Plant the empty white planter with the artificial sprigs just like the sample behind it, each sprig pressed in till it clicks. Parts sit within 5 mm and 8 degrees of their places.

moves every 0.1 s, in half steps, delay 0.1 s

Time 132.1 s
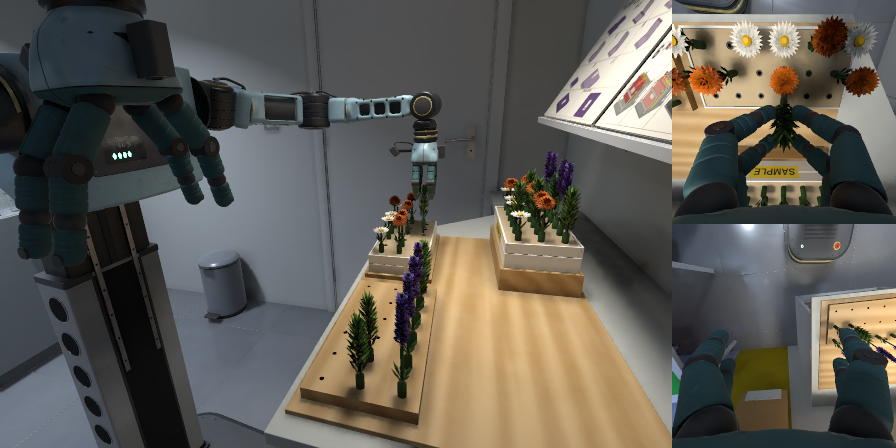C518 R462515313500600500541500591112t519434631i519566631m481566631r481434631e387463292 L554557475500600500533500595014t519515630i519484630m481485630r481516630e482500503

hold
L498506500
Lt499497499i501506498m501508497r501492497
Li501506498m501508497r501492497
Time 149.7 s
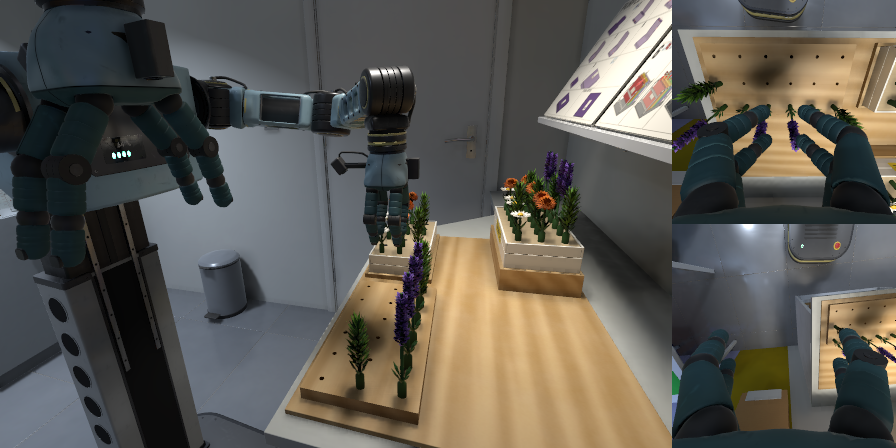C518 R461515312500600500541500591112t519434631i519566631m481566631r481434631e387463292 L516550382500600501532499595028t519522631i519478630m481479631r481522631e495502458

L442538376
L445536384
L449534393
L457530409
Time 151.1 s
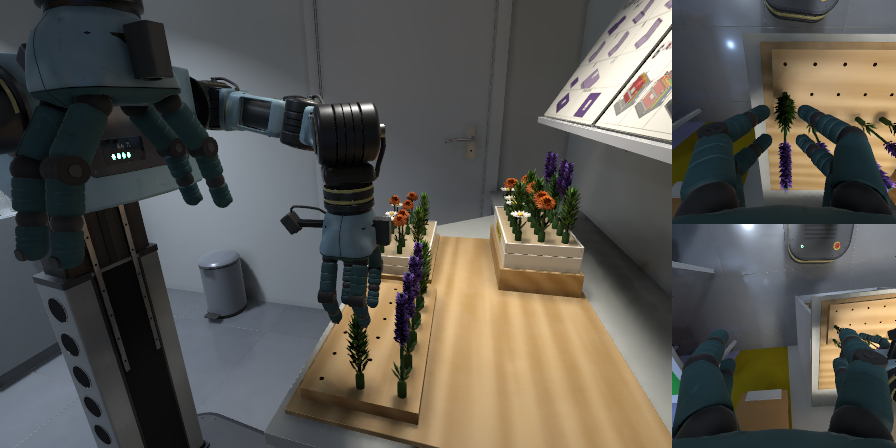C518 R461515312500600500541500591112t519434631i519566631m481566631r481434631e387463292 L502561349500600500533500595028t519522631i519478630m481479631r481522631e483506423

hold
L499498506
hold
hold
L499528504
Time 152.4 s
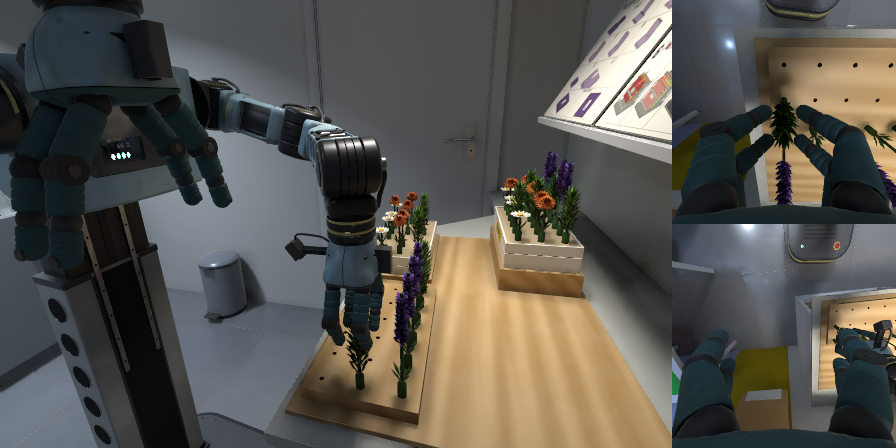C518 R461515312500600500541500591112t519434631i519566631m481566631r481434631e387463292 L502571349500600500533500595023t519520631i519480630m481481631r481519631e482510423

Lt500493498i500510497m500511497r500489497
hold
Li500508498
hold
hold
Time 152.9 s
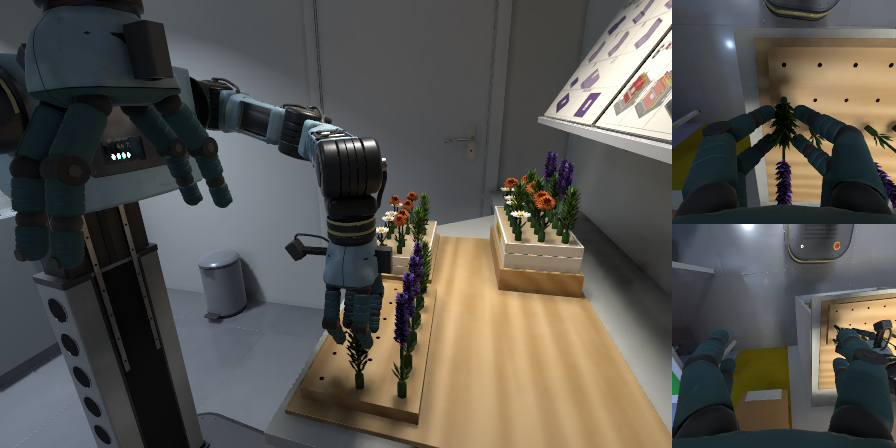C518 R461515312500600500541500591112t519434631i519566631m481566631r481434631e387463292 L502571349500600500533500595018t519517630i519483630m481484631r481517630e482510423

L500466502e504476499
L501436508e514464504
L509410532e529460533
L517406563
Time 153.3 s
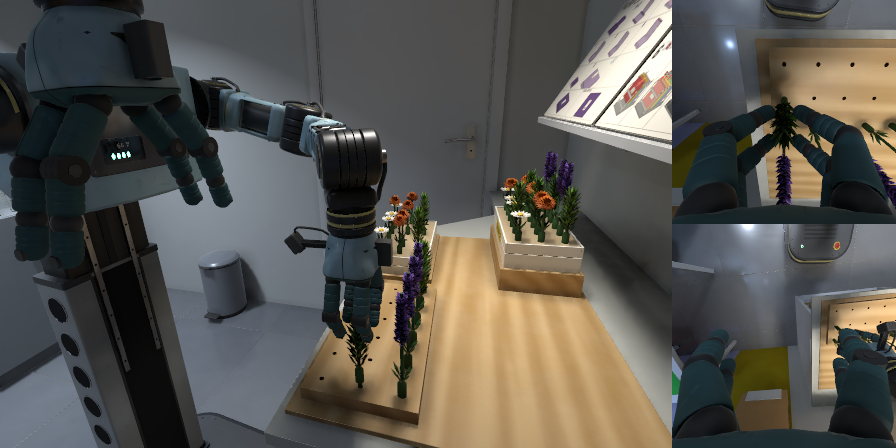C518 R461515312500600500541500591112t519434631i519566631m481566631r481434631e387463292 L502567349500600500533500595018t519517630i519483630m481484631r481516630e483507424

L528412595
L533420614
L537430627
L541438632
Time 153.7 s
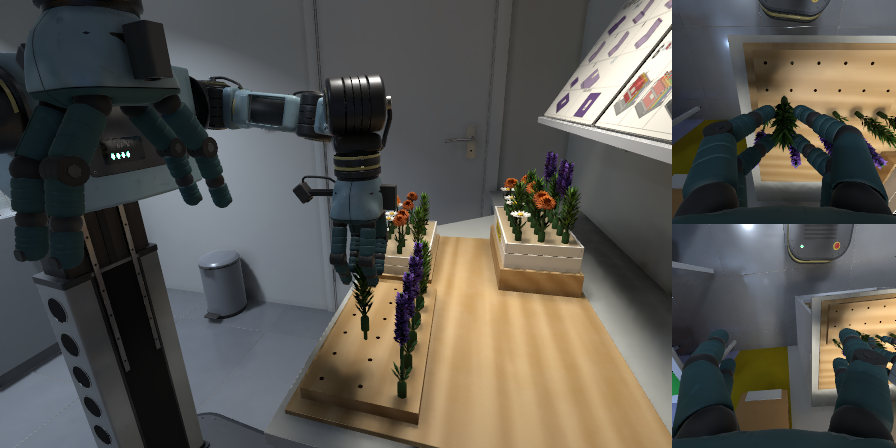C518 R461515312500600500541500591112t519434631i519566631m481566631r481434631e387463292 L506552361501600499533500595018t519517630i519483630m481484631r481516630e491503437

L542446636
L542452638e515480616
L542456638
L542458640
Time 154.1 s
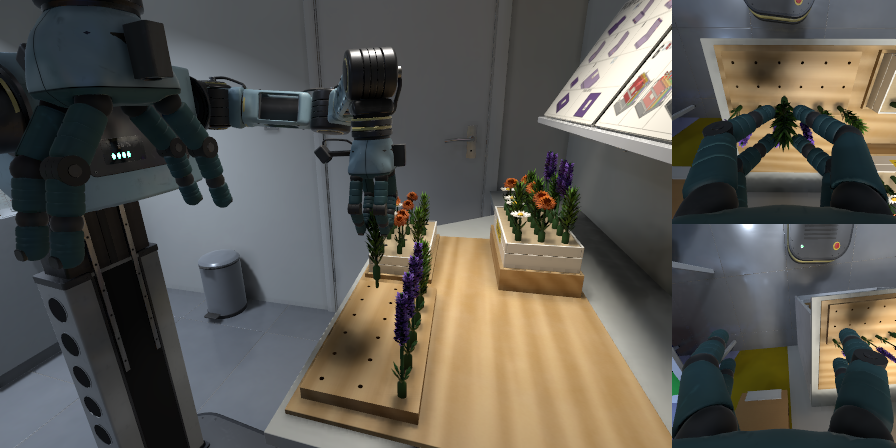C518 R461515312500600500541500591112t519434631i519566631m481566631r481434631e387463292 L513543383501600499533501595017t519517630i519483630m481484631r481516630e496501457

L542458640
L542460640
L544462640
L544462640
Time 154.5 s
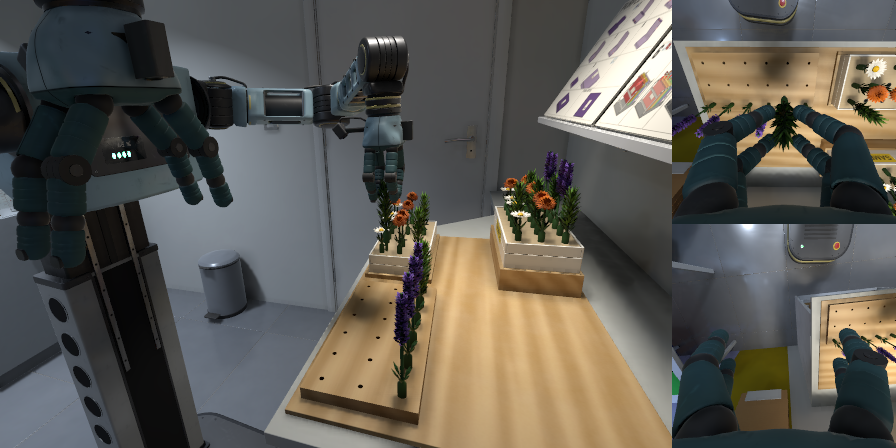C518 R461515312500600500541500591112t519434631i519566631m481566631r481434631e387463292 L520536405501600499533501595017t519517630i519483630m481484631r481516630e494498476

L544464640
L542464640
L542466640
L544468640e464480567
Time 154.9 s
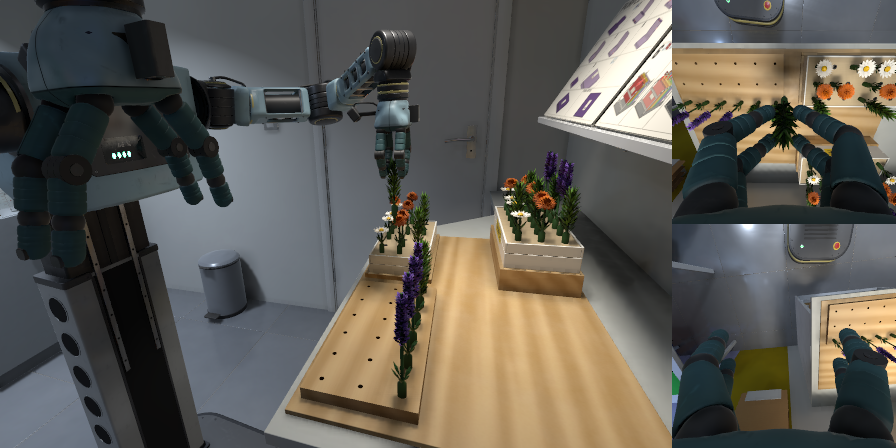C518 R461515312500600500541500591112t519434631i519566631m481566631r481434631e387463292 L527530428500600499533501594017t519517630i519483630m481484631r481516630e489496491

L544472640
L543474642
L541482642
L541490642
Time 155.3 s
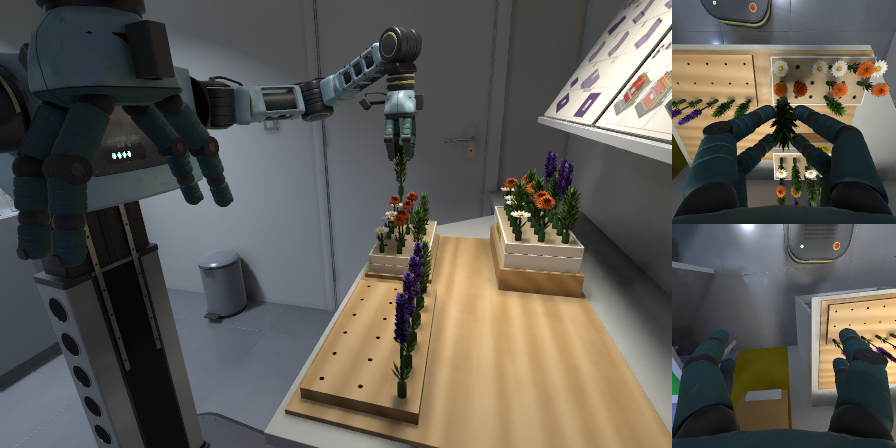C518 R461515313500600500541500591112t519434631i519566631m481566631r481434631e387463292 L535525451500600499533501594017t519517630i519483630m481484631r481516630e483493502

L542504640
L542518638
L538540625
L532562608
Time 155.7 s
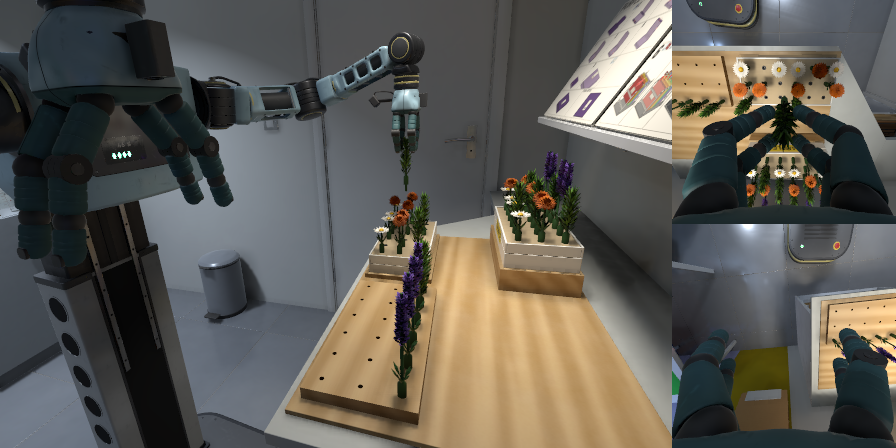C518 R462515313500600500541500591112t519434631i519566631m481566631r481434631e387463292 L542525474500600499533501594017t519517630i519483630m481484631r481516630e477493509

L523588578
L514604553
L506606527
L500596512
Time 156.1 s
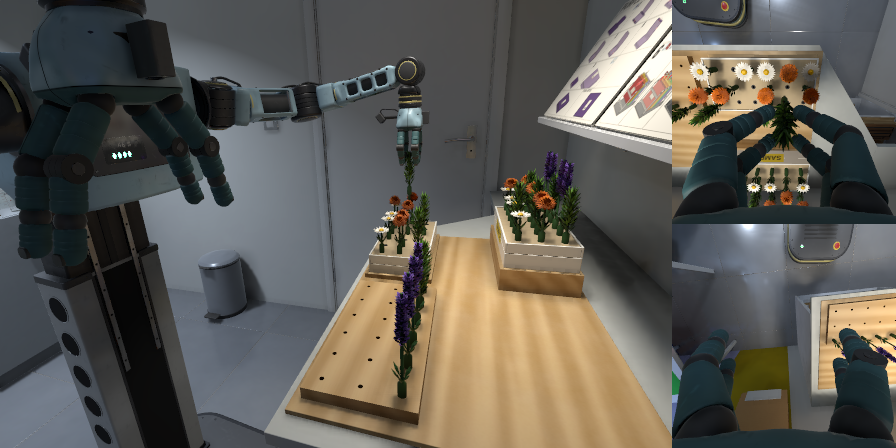C518 R462515313500600500541500591112t519434631i519566631m481566631r481434631e387463292 L547538488500600499533501595017t519517630i519483630m481484631r481516630e475495511

L497564504
hold
L496510497
hold
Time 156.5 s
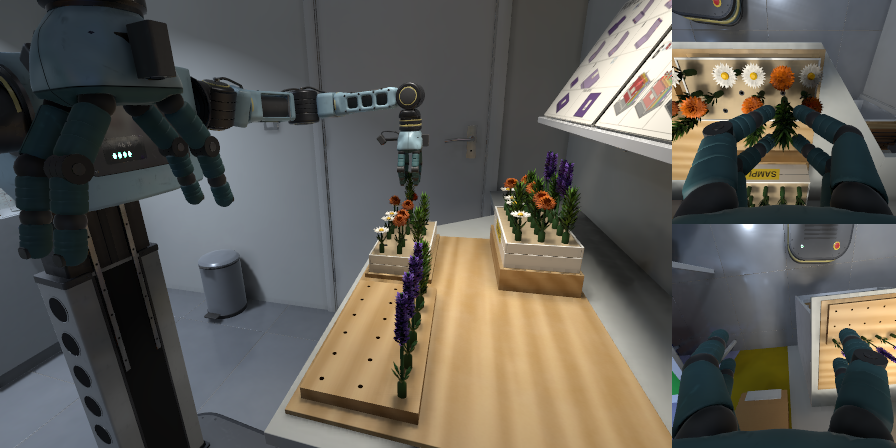C518 R462515313500600500541500591112t519434631i519566631m481566631r481434631e387463292 L547550490500600500533500595017t519517630i519483630m481484631r481516630e473497512

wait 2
L498498500
hold
L496498497
L497498495
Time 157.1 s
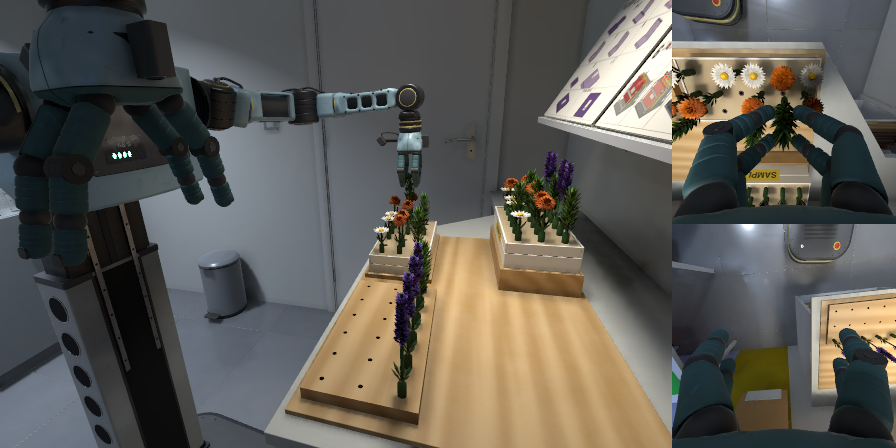C518 R462515313500600500541500591112t519434631i519566631m481566631r481434631e387463292 L547551490500600500533500595017t519517630i519483630m481484631r481516630e473497512

hold
hold
hold
L498518500t499496499m500509496
L498534498
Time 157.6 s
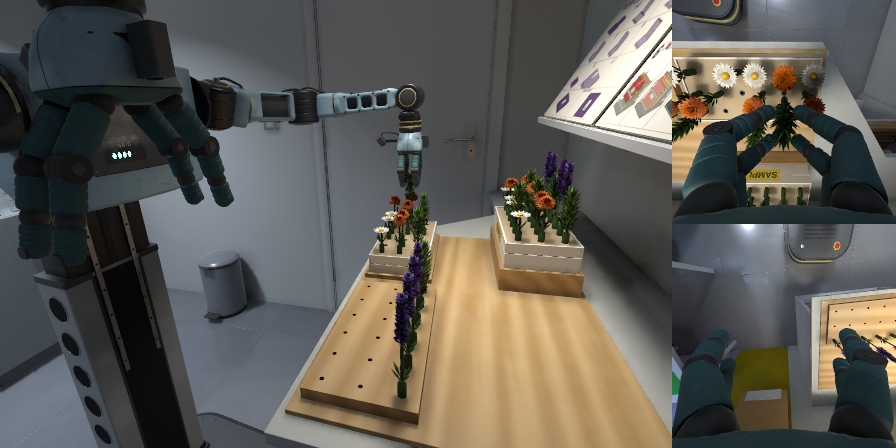C518 R462515313500600500541500591112t519434631i519566631m481566631r481434631e387463292 L547551489500600500533500595017t519517630i519483630m481484631r481516630e473497512

L498540498
L498532498
L498522500
L498518500
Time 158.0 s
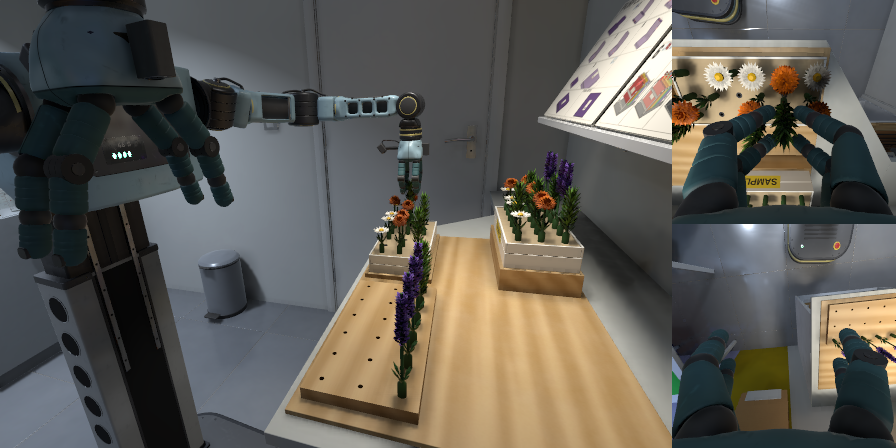C518 R462515313500600500541500591112t519434631i519566631m481566631r481434631e387463292 L547556489500600500533500595018t518517630i519483630m481485630r481516630e474499512

L498512500
hold
hold
hold
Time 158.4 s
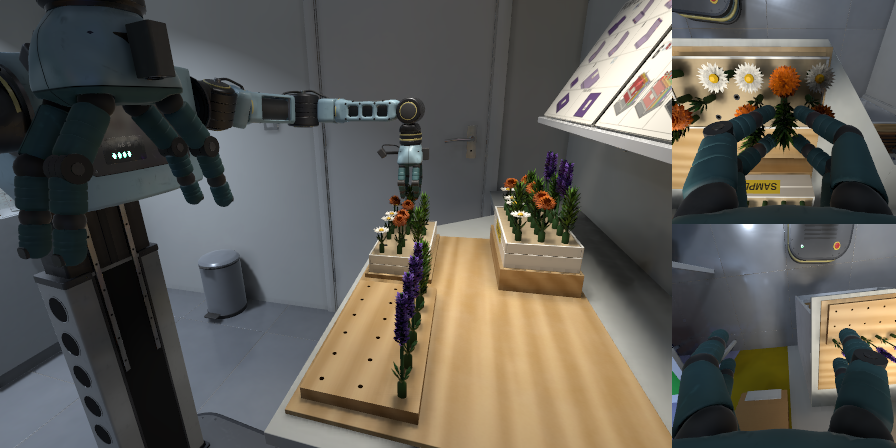C518 R462515313500600500541500591112t519434631i519566631m481566631r481434631e387463292 L547559489500600500533500595018t518517630i519483630m481485630r481516630e474499512

hold
L498510500
L498524500e505498497
L498528500
L498522500
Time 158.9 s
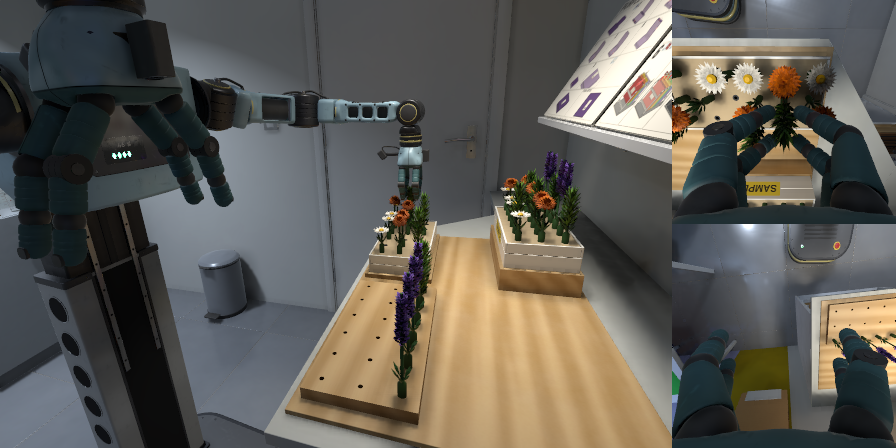C518 R462515313500600500541500591112t519434631i519566631m481566631r481434631e387463292 L547561489500600500533500595018t518517630i519483630m481485630r481516630e474499511

L496514499
hold
hold
hold
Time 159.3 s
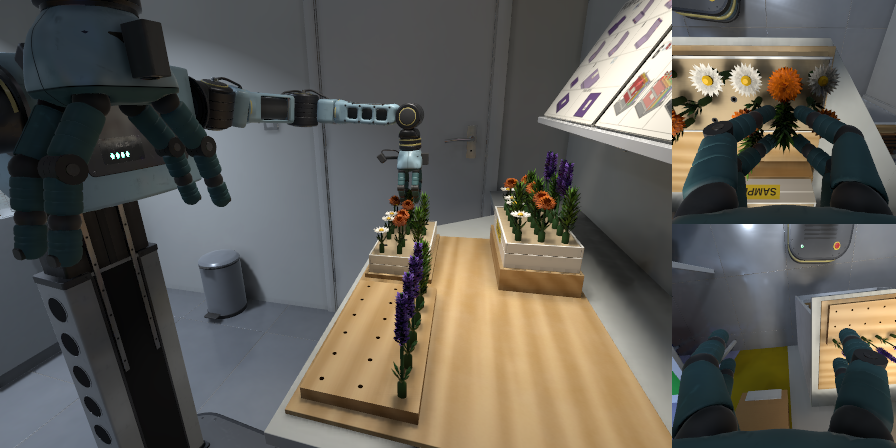C518 R461515312500600500541500591112t519434631i519566631m481566631r481434631e388463292 L547562489501600500532500595018t518518630i519484630m481485630r481516630e474499511

L498502500
L498494500
L498492500
hold
hold
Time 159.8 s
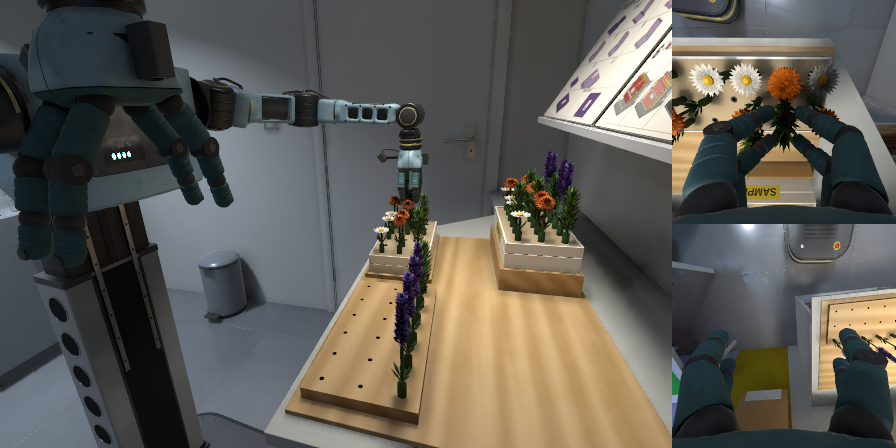C518 R462515313500600500541500591112t519434631i519566631m481566631r481434631e388463292 L547562489500600500533500595018t518518630i519483630m481484630r481517631e474499511

L498494500
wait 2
L498496500t500497499i500504498m500504498r500495498
L498498500t500501500i500501500m500501500r500501500
Lt500502500i500498500m500498500r500502500
L498494498t500502500i500498500r500502500
L498468500
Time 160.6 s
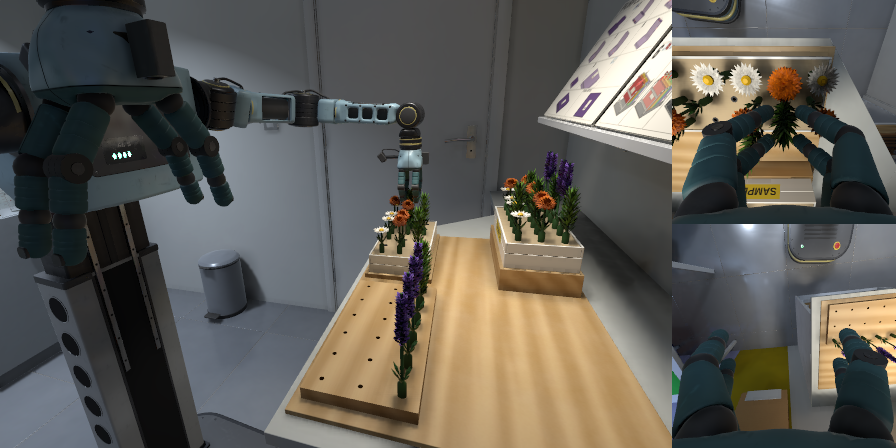C518 R461515313500600500541500591112t519434631i519566631m481566631r481434631e387463292 L547562489500600500533500595022t519519631i519481631m481482631r481518631e474499512

L498438498t500501500r500501500
L497414495
L494410485i500499500m500498500r500502500
L491422464t500501500m500497500r500502500
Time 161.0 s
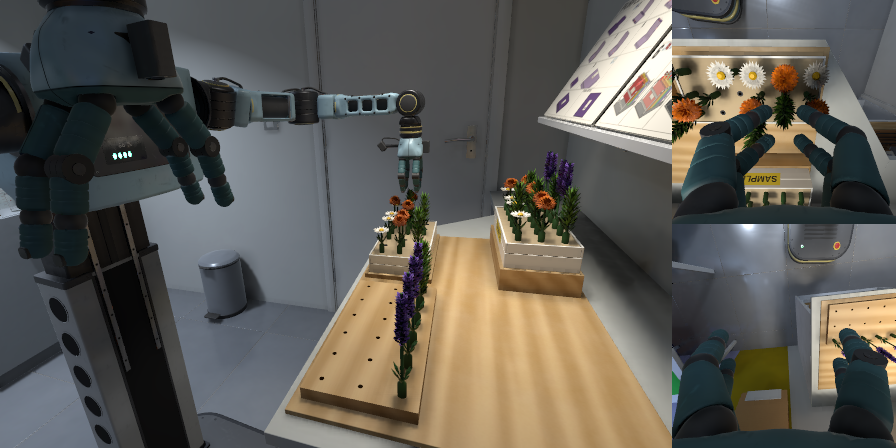C518 R462515313500600500541500591112t519434631i519566631m481566631r481434631e387463292 L547552489500600500532500595024t519521631i519480630m481482630r481519631e474497512

L491440440i500498500r500502500
L489460411
L488476391m500498500r500501500
L485492374m500499500
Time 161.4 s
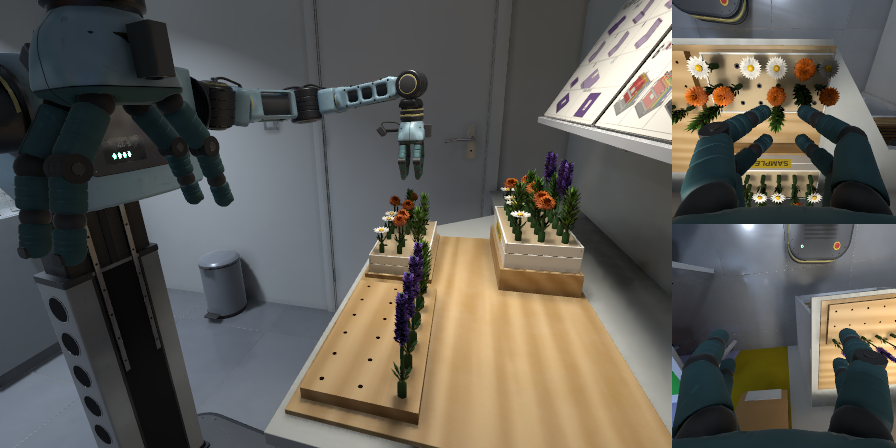C518 R462515313500600500541500591112t519434631i519566631m481566631r481434631e387463292 L546543479501600500533500595027t519521631i519478631m481479630r481521631e476496510

L482504364m500499500
L481516360m500500501
L481524358e544510438
L481532358e545516428
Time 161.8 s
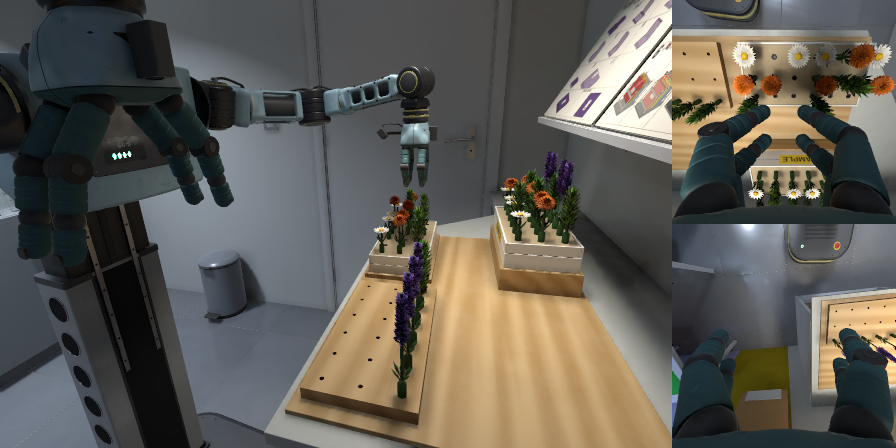C518 R462515313500600500541500591112t519434631i519566631m481566631r481434631e387463292 L544544457500600501532499595027t519522631i519478631m481478631r481522631e482498503

L483538360e542520423
L482546364e539524419
L483550370e535526414
L483552382e528522419
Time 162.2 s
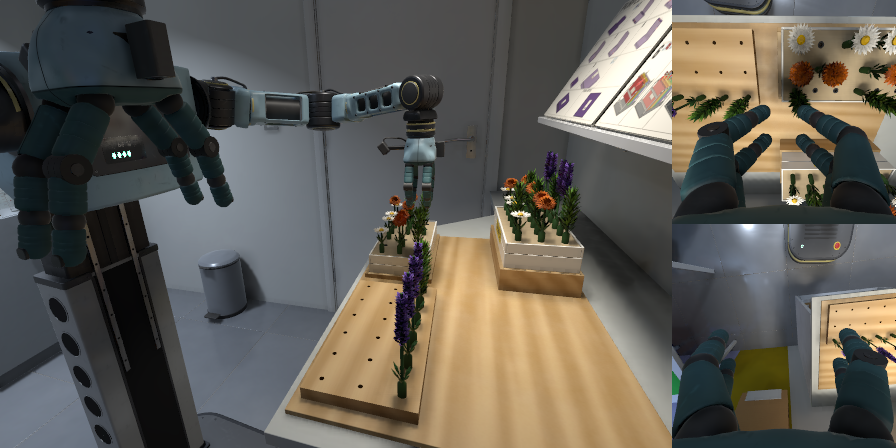C518 R462515313500600500541500591112t519434631i519566631m481566631r481434631e387463292 L542551433500600501533499595027t519522631i519478631m481478631r481522631e489501491

L486550395
L488544415
L489536436
L492522462
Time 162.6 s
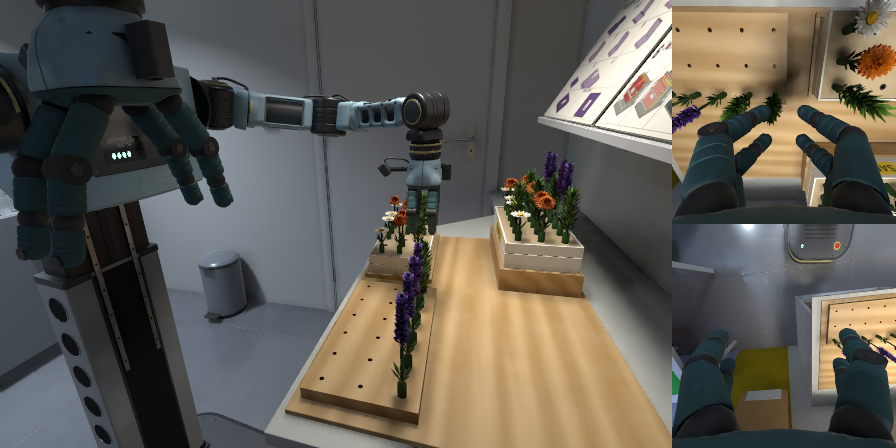C518 R462515312500600500541500591112t519434631i519566631m481566631r481434631e387463292 L540559416500600500533500595027t519522631i519478631m481478631r481522631e493504478

hold
L499502494
hold
hold
L498498502
